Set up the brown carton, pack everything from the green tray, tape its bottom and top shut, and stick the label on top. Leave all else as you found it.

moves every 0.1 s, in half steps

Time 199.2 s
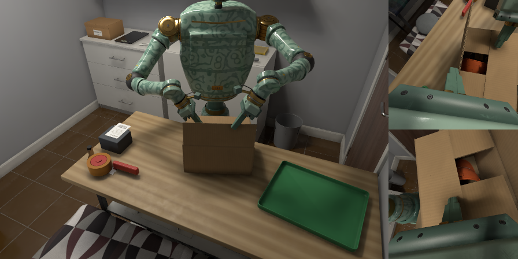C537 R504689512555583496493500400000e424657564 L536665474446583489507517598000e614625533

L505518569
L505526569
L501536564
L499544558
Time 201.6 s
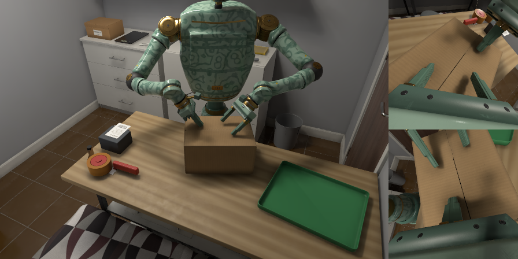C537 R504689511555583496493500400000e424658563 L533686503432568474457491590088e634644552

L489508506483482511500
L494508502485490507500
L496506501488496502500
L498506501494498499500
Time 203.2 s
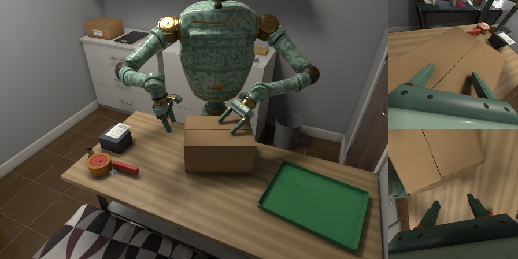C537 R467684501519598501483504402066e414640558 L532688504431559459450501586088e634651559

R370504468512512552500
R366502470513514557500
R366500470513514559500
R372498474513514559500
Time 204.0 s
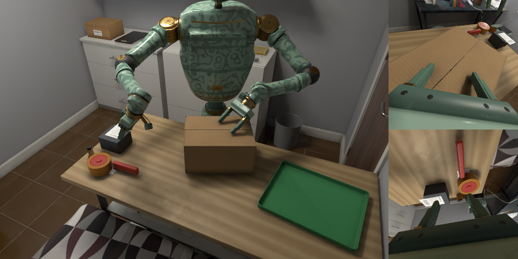C537 R419683492453586519463501407066e419629548 L532688504431559459449501586088e634651559

R493500498
hold
hold
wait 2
R502502499
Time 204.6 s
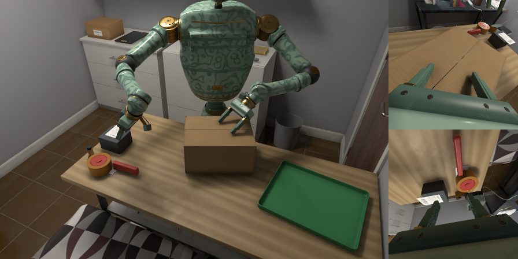C537 R418683491451585519464500407066e420630548 L532688504431559459450501586088e634651559

hold
hold
R502500499
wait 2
R500506500 L500510500
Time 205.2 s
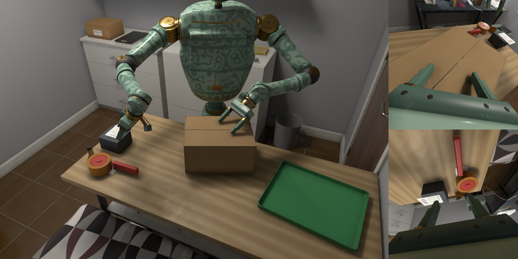C537 R418683491451585519464500407066e420630548 L532688504431559459450501586088e634651559

R500514500e499510498 Le501506492
R500522500e496516495 L500508500e504514489
R499530498e492520494 L501508502e505522488
R500532497e492524494 Le504524486
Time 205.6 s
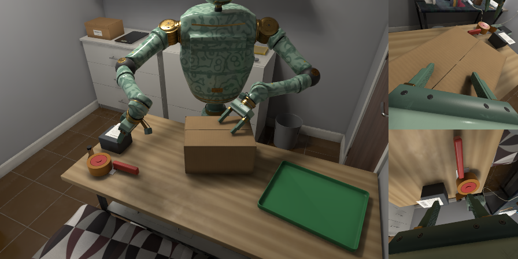C537 R418688491451585519464500407066e419633547 L532687504431559459450501586088e635654557

R502536499e492528494 Le504526483
R500536500e492528494 L500510500e504526483
R500534500e492526494 Le503524485
R500528500e493522495 Le503520485
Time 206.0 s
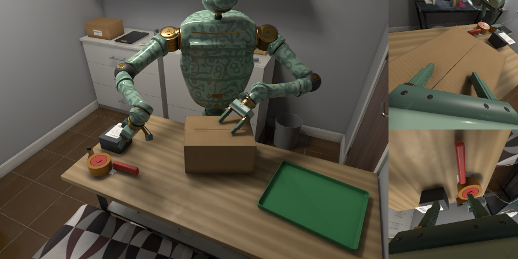C537 R418696491451585519464500407066e417639546 L532687504431559459450501586088e637659554

R500524500e493516495 L500512500e501518486
R500516500e496508495 Le500514490
Re497500497
hold
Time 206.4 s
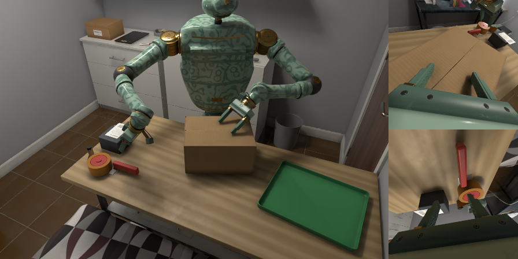C537 R418699491451585519464500407066e416641545 L532687504431559459450501586088e637661552

hold
hold
R495516494
R490532488
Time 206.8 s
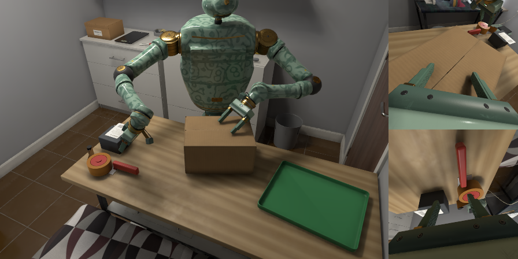C537 R418700491451585519464500407066e416641545 L532687504431559459450501586088e637661553

R479554478
R471574472
R469578471
R472570479
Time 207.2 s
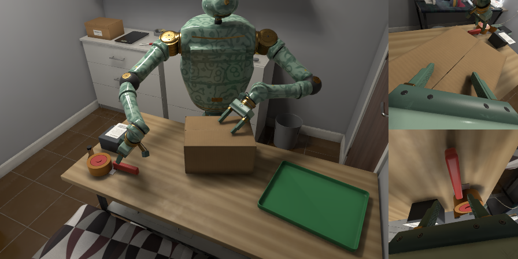C537 R413714486451585520463501407066e423649542 L532687504431559459450501586088e637661552

R475556489
R477546498
R481538502
R485532504
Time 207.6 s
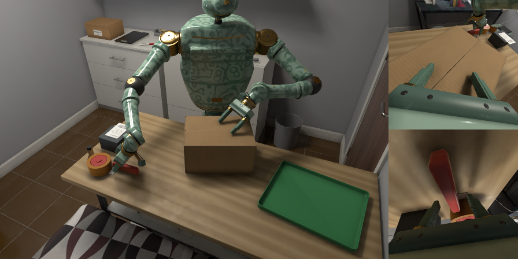C537 R408725485451585520463500407066e428654541 L532687504431559459450501586088e637661553

R490520503
hold
hold
R500500500500500500460
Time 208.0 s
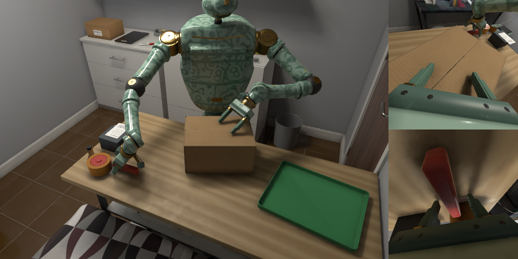C537 R406727485451585519464500407066e428655542 L532687504431559459450501586088e637661553

R500500500500500500460
R502500499500500500460
R502500499500500500474
hold
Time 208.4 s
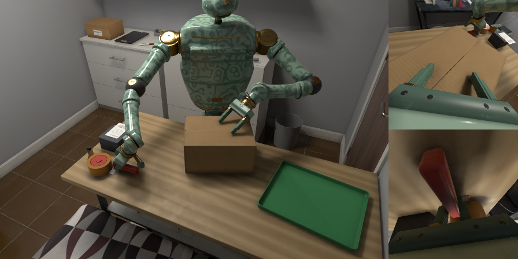C537 R407727485451585520463500407022e428655542 L532687504431559459450501586088e637661553

hold
R500484500
R500466500
R498436501496504498500
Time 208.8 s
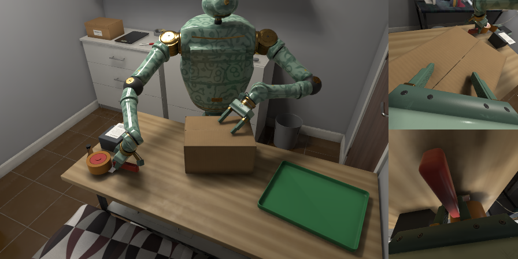C537 R407723485452586519463500407022e426654543 L532687504431559459450501586088e637661552

R501410504491508495500
R503394510479516487500e424444540
R506384516467526476500
R504384517459532469500
